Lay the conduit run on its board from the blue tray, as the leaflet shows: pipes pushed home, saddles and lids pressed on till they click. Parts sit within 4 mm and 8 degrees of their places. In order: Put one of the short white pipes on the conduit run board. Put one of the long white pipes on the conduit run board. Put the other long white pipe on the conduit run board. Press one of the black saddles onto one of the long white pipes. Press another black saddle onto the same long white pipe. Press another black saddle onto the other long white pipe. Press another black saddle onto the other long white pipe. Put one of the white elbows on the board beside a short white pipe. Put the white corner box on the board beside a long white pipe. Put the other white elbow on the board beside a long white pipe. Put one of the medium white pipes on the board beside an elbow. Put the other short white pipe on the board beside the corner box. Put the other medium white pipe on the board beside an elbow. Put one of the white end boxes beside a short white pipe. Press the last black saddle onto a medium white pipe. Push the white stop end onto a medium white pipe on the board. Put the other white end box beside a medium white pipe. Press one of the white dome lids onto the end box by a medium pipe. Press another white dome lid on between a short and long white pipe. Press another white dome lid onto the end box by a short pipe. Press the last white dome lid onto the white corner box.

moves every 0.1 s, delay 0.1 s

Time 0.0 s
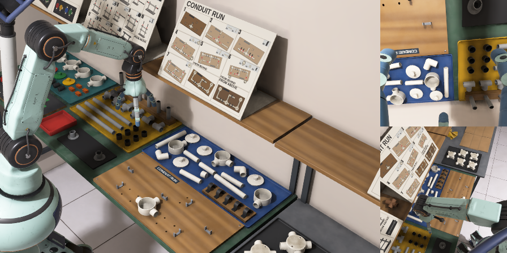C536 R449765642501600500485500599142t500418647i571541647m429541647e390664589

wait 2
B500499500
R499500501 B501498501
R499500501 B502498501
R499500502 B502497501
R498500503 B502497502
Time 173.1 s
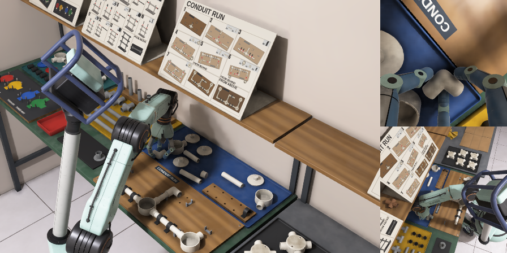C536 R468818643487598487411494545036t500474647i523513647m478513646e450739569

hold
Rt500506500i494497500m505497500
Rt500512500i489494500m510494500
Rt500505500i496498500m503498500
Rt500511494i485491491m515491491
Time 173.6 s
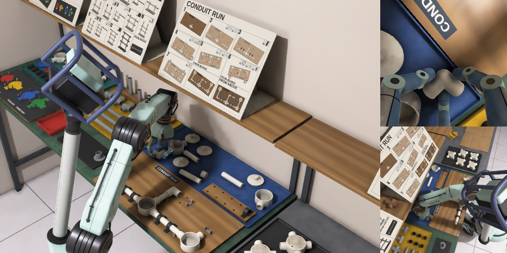C536 R468818643487598487411494545029t500478647i520511648m480512647e450739569

R500501500499500501500t500523485i471483478m529483478
Rt500530480i464479469m537478469
Ri465481471m535479471
Ri466481472
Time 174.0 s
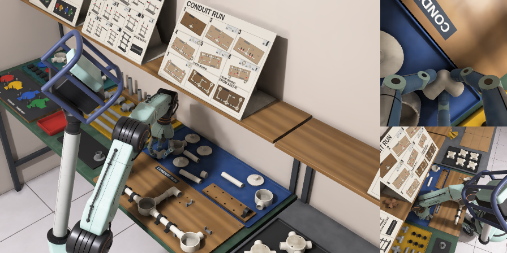C536 R468818643486598486411494545025t500480646i517510646m482511646e451739570

Rt500528483i466481473
hold
hold
R499491499505501495500
R497483498509503490500
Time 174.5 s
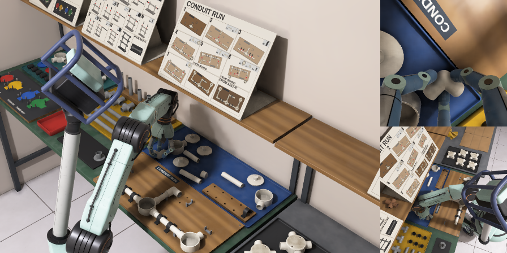C536 R468818643486598486411494545024t500480645i517510645m482511646e451739570

R489480491509510491500
R481484486506518495500
R474489481502526500500
R469494478499532504500
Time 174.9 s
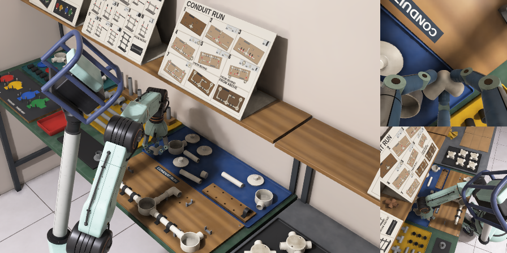C536 R464811640497600499418498557024t500480645i517510645m482511646e446730557

R467498476497535506500
R466499475497536506500
R467499475498535504500
R466499474499536503500
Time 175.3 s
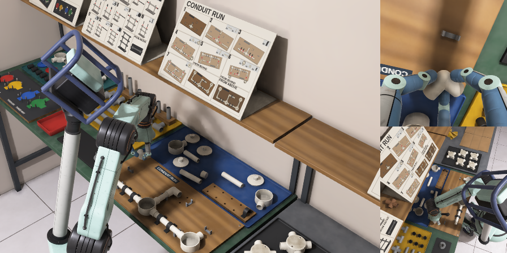C536 R450809630490600501456495590024t500481645i517510645m482511646e442724546

R466500475501535503500
R466500475501535503500
R467499475501535503500
R469500477502534503500i466482473m535477471
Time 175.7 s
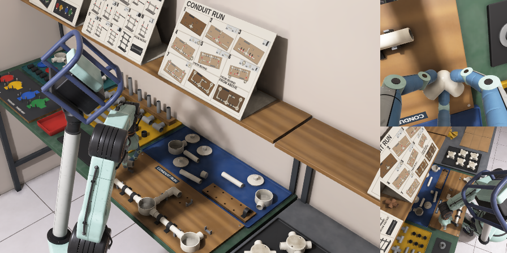C536 R435809619488599508509493599024t500481645i517510645m482511646e439719531

R473503480502529503500
R478507484501523504500
R487513490500514503500
R495517496500506501500
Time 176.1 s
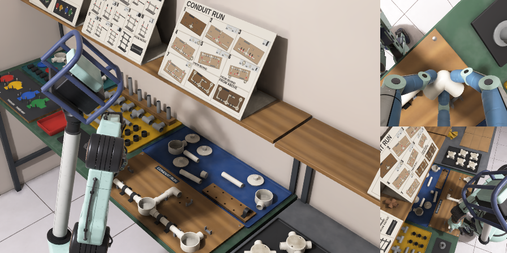C536 R423810610489598516551492586024t500481645i517510645m482511646e439718519

R499512499
hold
hold
hold
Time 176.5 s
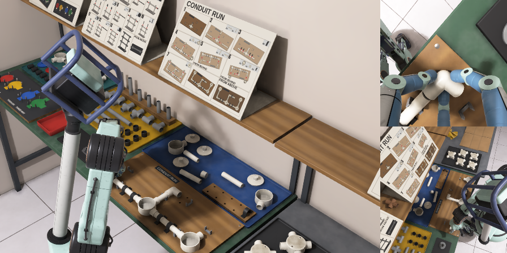C536 R421815609489598516555492583024t500481645i517510645m482511646e439718519

hold
R501501499500499500500
R502502498
R503502497500499500500
R503501496
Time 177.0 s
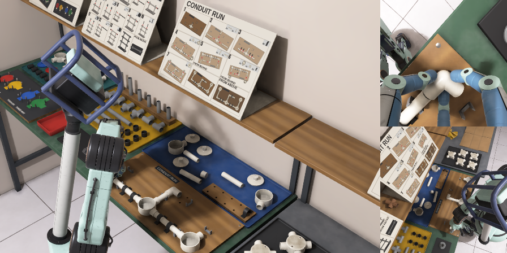C536 R422815608489598516554492584024t500481645i517510645m482511646e439718519

R503500496
R504500496
R504500495
R504500495
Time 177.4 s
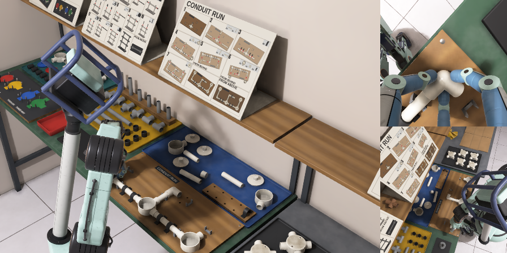C536 R423816607489598516554492584024t500480645i517510645m482511646e438718517

R504500496
R504500496
R504500496
R503500496
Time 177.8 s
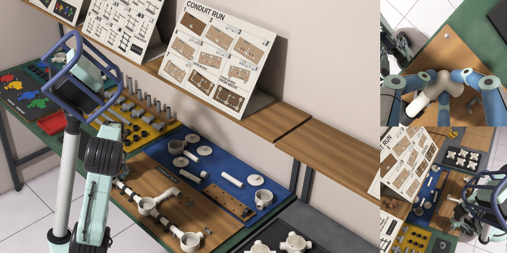C536 R425816605489598516554492584024t500481645i517510645m482511646e438718515

R502500497
Rt499527484m535477470
R500500500
hold
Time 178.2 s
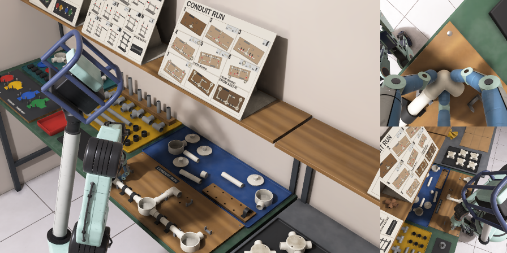C536 R426816604489598516554492584024t500481645i517510645m482511646e438718514

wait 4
Rt499525486i468484477m532478474
Rt500512495i484492492m516489491
Rt500499500i500500501m500500501
Rt500498500i502501500m498501500
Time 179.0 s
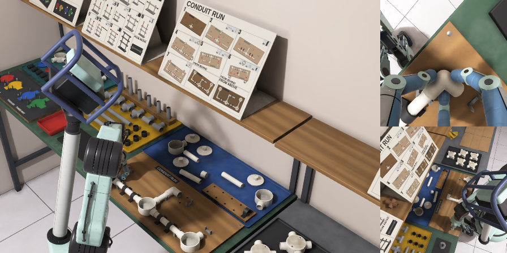C536 R426816604489598516554492584026t500480646i517510646m481511646e438718515

Rt500496500i503502500m497502500
hold
hold
Rm499500500
Ri502501500m499500500
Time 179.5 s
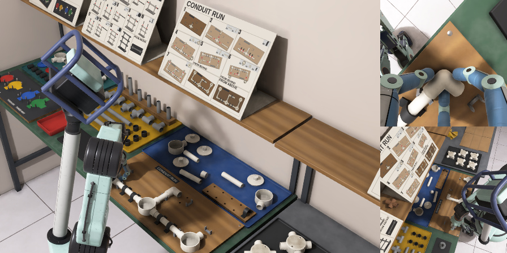C536 R426816604489598516554492584034t500475646i522513646m478513646e438718514

Rt500498500m498500500
Ri503501500
Rt500498500i502501500
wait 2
R500494500
R500485500t500499500
R505481499500502500500
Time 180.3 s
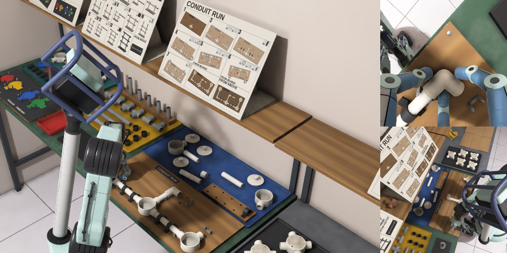C536 R426815604489598516554492584038t500473646i524514646m476514646e438718514

R513484499500506500500
R524490500499510500500
R534496500498515500500
R543500499498519500500
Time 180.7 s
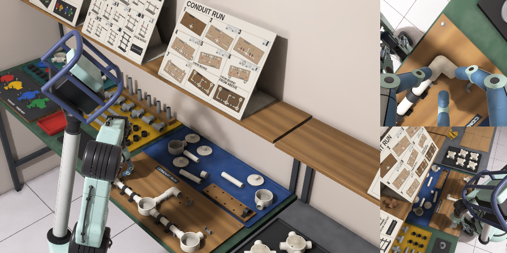C536 R432808604490598517561493579039t500472646i524514646m476514646e437718511

R548500499499521499500
R551500499499522499500
R552501499499523499500
R551502500499523499500
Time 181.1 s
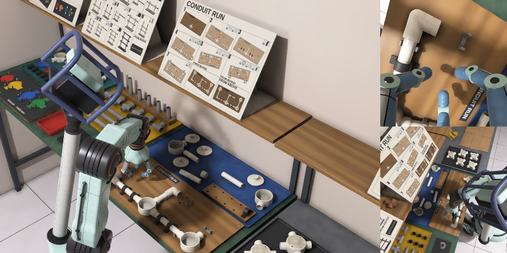C536 R452808603495598517582495557039t500472646i524514646m476514646e435717513

R552501500499524499500
R553501499500523499500
R552501499500523498500
R552501499500523498500
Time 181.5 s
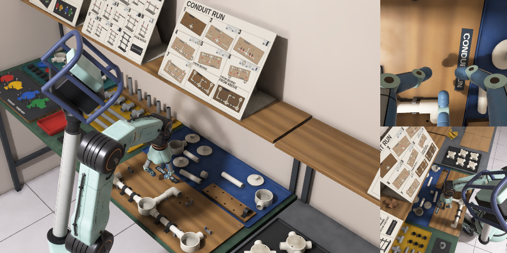C536 R475808603500599517596496526039t500472646i524514646m476514646e435718520

R553502500501523499500
R553502500501523499500
R553503499501523499500
R552503499502523499500
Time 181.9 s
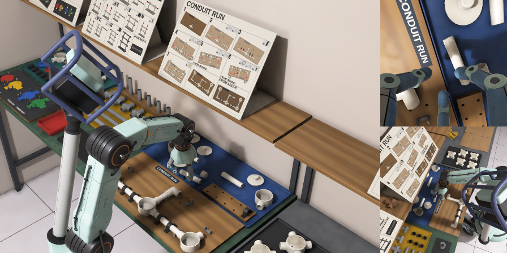C536 R498809603506598516600496492039t500472646i524514646m476514646e441720529

R552503499503523498500
R552503500504523498500
R553502500504523497500
R551502499504522498500
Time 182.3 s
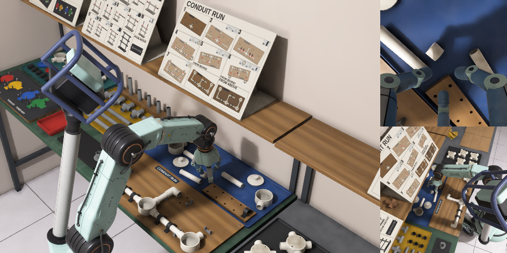C536 R521810602512598517591496459039t500472646i524514646m476514646e450724536

R548503499504521499500
R539503500502517500500
R527502501500511500500
R515501500500506500500
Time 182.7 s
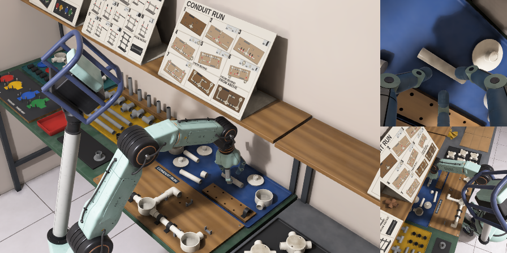C536 R541811602517597517575499434039t500472646i524514646m476514646e461730541

R505500500
hold
hold
Rt500501501i502501501m498502501
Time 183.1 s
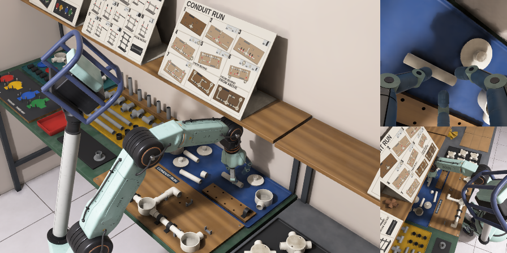C536 R545811602518597516571499430039t500472646i524514646m476514646e463732543

Rt500513502i502501500
Rt500523493m498501500
Rt500530483i501501500
Rt500530477
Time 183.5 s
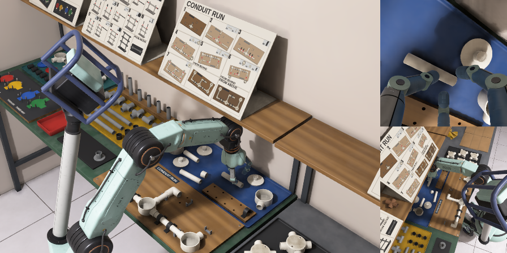C536 R545811602518597516571499430030t500489643i526515646m475515647e463732543

Rt500523480
Rt500518484
Rt500515486
Rt500509487
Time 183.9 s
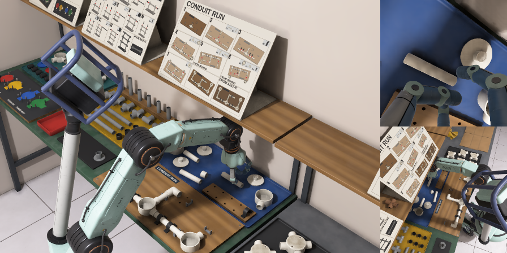C536 R545811602518597516571499430037t500520619i526515647m474515646e463732543

Rt500505491
Rt500501494
Rt500500495
R501501500500501501500
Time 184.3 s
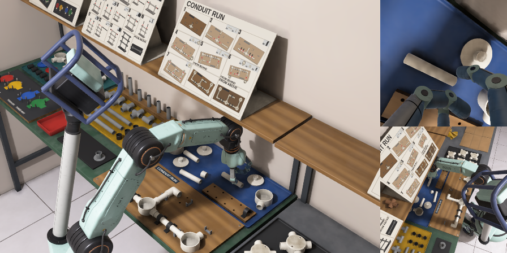C536 R545811602518597516571499430041t500526607i526515647m474515646e463732543

R502504499497500503500
R503507499494500506500t500500499
R504511499492500508500
R503514499492500509500
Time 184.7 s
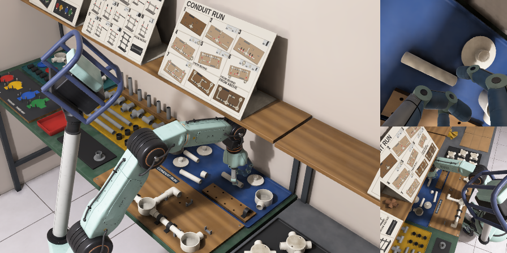C536 R546813601512599511571499429041t500526604i526515647m474515646e466735545

R502515500492500508500t500500501
R502513500493500507500
R501508500t500500502
hold
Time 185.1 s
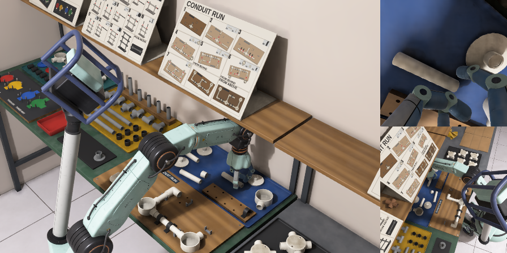C536 R546819601501600500571499430041t500526605i526515647m474515646e474743551

R499500500t500500502
Rt500500502
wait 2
R499501500
R499501499
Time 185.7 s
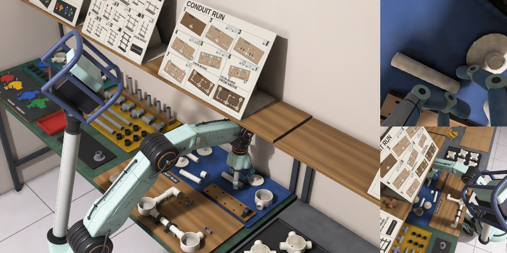C536 R546819601501600500571499429041t500527607i526515647m474515646e474744551

hold
R500500500
hold
hold
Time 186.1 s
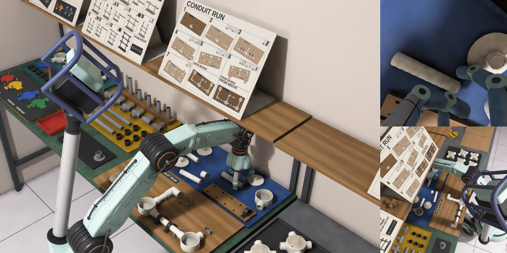C536 R546819601501600500571499429041t500526608i526515647m474515646e474743551

Ri491495500m509495500
Ri491495501m509495501
Ri490494501m509495501
Ri491495499m509495499
Rm507496499
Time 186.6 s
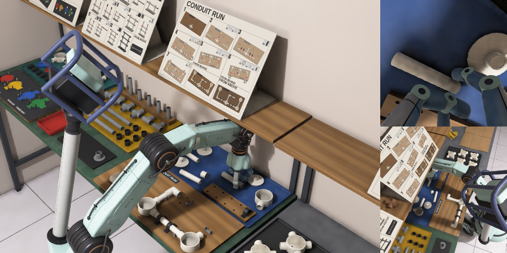C536 R546819601501600500571499429030t500527607i518511648m482510647e474744551

Ri493496498m508496498
Ri489495497m512495497
Ri486495495m515495495
Ri482495493m517496494
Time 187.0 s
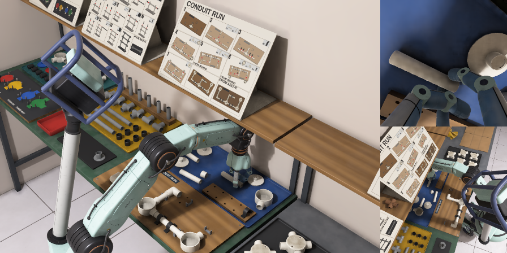C536 R546819601501600500571499429024t500527607i516507648m485507648e474744551

Ri479497491m520497492
Ri477499489m521499490
hold
R500499500
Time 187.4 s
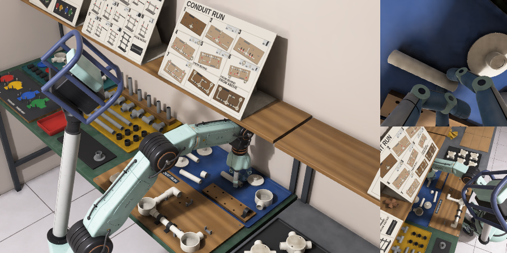C536 R546819601501600500571499429023t500527608i515505648m485505648e474743551

R499493499505500495500
R498487498509500490500
R492483493510500489500
R486484488508500489500
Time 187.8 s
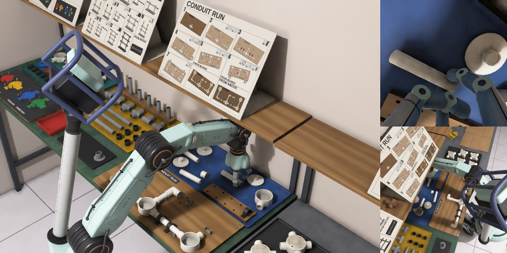C536 R546816601508599507571499429023t500527607i514506648m485506648e470738548

R475486479503501492500
R466488472498501496500
R461490468493501500500
R459489466489502504500
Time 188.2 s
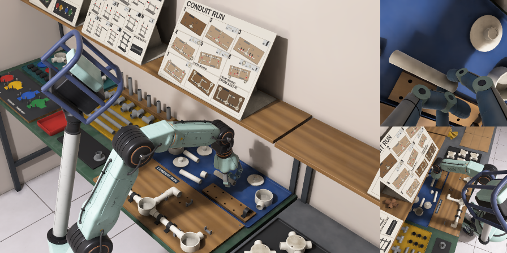C536 R536810592520597512570495429023t500526608i514506648m485506648e454726536

R457488465486502506500
R459489466486502507500
R461490468489502505500
R465492471492502502500
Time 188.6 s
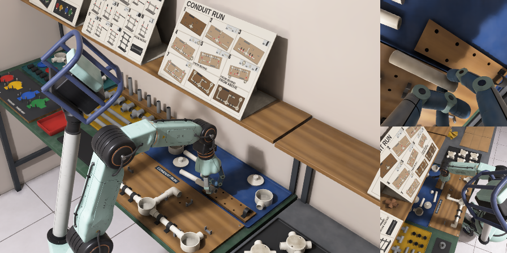C536 R518806577514599495569486429023t500527607i514506648m484506648e442720528

R473499477494501500500
R482506484
R491513492
R497516497
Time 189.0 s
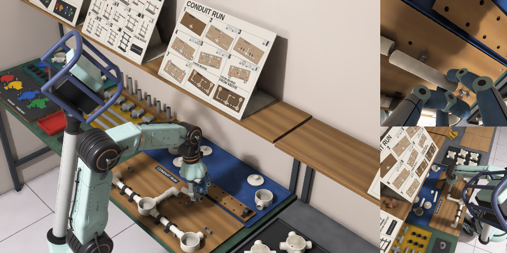C536 R506805567514598487568481429023t500526608i514506648m484506648e433717521

R500512500
hold
hold
hold
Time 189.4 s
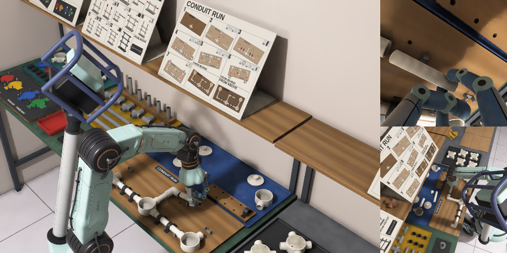C536 R505810566513598486568481429023t500527607i514506648m484506648e434717522

hold
R500501502499501499500
R499503503
R498504504
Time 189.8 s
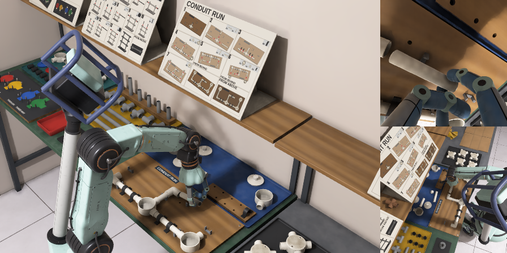C536 R505810566514598486567480429023t500527607i514506648m484506648e434717522

R497504504
R497503504
R497503503501500501500
R497503502503500502500
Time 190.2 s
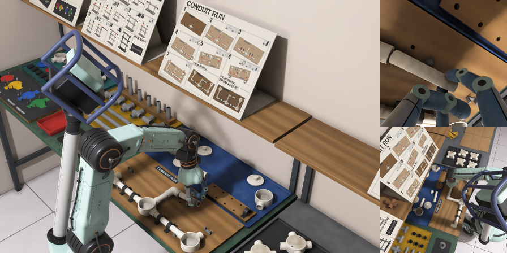C536 R504811568514598485567480429023t500527608i514506648m484506648e435718522

R498504502504499504500
R499504502505499505500
R499505502506499505500
R498505502505499505500
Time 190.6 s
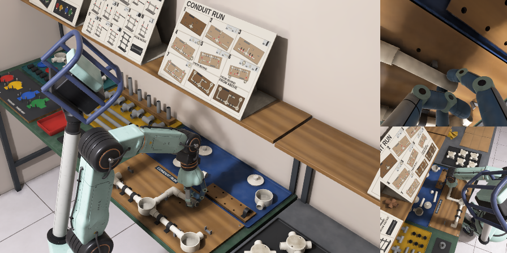C536 R503813569509599491568487428023t500527607i514506648m484506648e435718523

R498504502505499505500
R498503503504499504500
R497503503503500502500
R496502504502500502500
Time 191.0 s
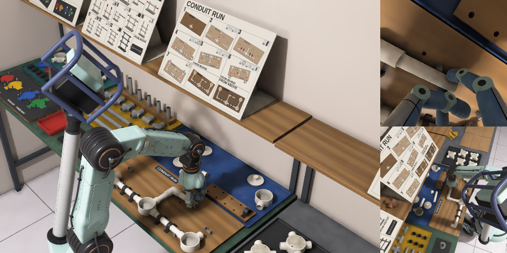C536 R502815570502600498570497429023t500526608i514506648m484506648e436718523

R496502504502500502500
hold
R499500501501500501500
hold
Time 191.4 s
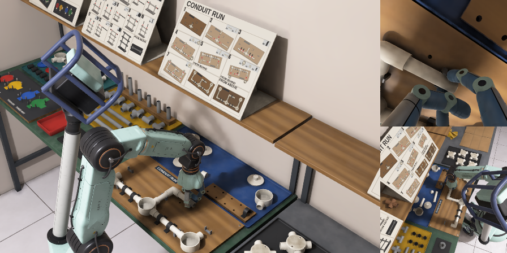C536 R500816571500600500570500429023t500527607i514507648m484506649e436718523

hold
R500500500i497499498m508500496
Ri504503499m498503498
Ri508505498m493507498
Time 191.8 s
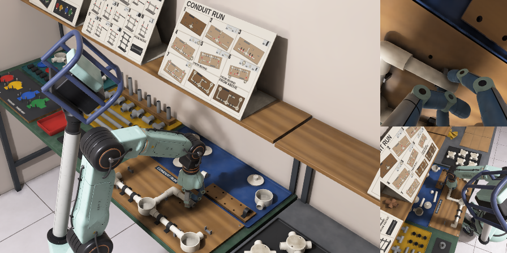C536 R500816571499600501570501429024t500526608i514507648m484507649e436718523

Ri508506498m492506498
Ri511507500m488507500
Ri506503501m495503501
Ri502501501m499500501
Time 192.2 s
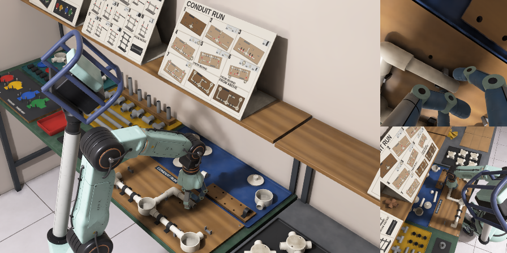C536 R500816572499600501570501429038t500527607i523513646m476514646e436718523

Rm502499500
hold
hold
hold
R500492501
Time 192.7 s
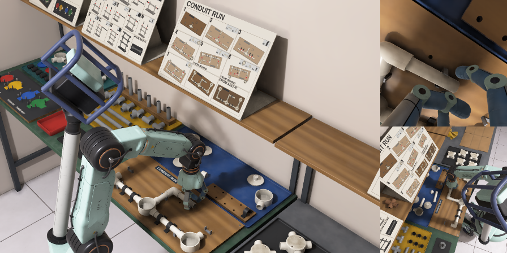C536 R500816572499600501570501429040t500527607i525514647m475514647e436718523

R500484503500500499500
R500485512
R501490523501500498500
R502495535503500497500
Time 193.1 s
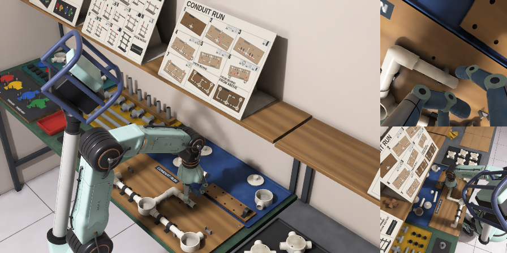C536 R500810575501600501570500429040t500526608i525514647m475514647e435718523

R503499544504500497500
R503501550504501496500
R503502552504501496500
R503502554504501495500
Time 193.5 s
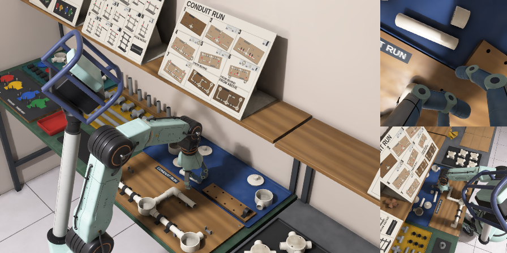C536 R502810595506600506570500428040t500527607i525514647m475514647e441720528

R503503554504501495500
R503503553505500496500
R503503552505500496500
R503503550504501496500
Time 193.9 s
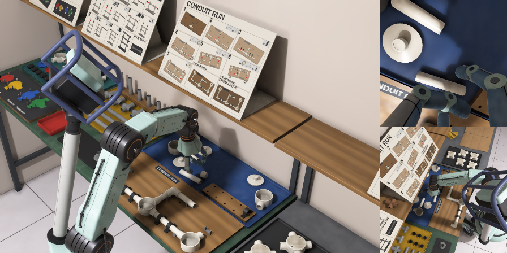C536 R503811619512599511569500428040t500526608i525514647m475514647e448724540

R503502548504501496500
R503502537504500496500
R502501524
R501500512
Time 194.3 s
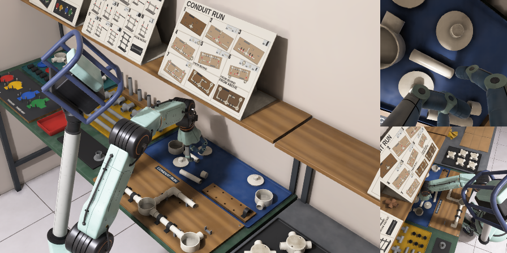C536 R504812636517597515568499427040t500527607i525514647m475514647e452730551

hold
hold
hold
R501503500497500503500
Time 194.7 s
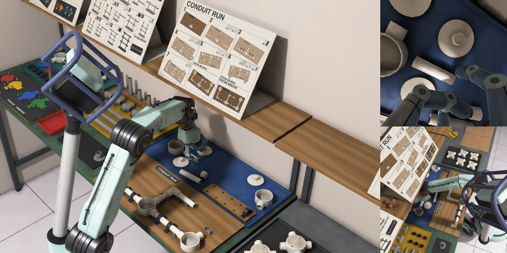C536 R504812639518597516568499427040t500527607i525514647m475514647e453731553

R501505501494500507500
R502509502492499509500
R502511502492499509500
R501514501493500508500
